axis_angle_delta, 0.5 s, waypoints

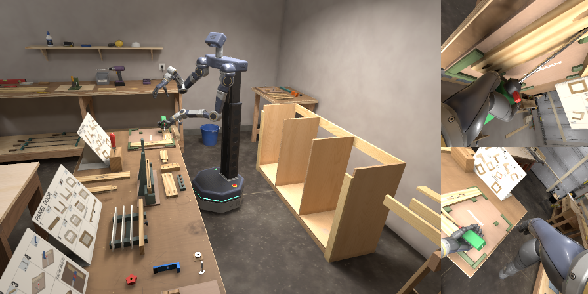R 461 -245 305, 0 0 -100, 100 0 0, 96, tips 15 -12 123, 21 106 124, 4 106 125, -13 107 122, -28 104 102. L 542 -129 101, 97 -22 13, -5 33 94, 0, tips 16 -36 119, 20 -51 123, 5 -43 120, -12 -48 119, -29 -65 109. Base. Camera 1209 2022 924, -47 -78 -42, -86 50 3

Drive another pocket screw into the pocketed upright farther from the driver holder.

right position: 0.1 0.2 0.0; rotation: -0.90 0.43 -0.01 0.1
left position: 0.6 1.7 -1.1; rotation: 0.56 0.39 -0.73 1.3; thumb: 0.4 -2.6 -1.1; index: 0.0 1.7 -0.7; middle: 0.0 0.0 0.0; ring: 0.0 0.0 0.0; little: 0.2 0.1 0.0
base: 0.0 0.0 0.0
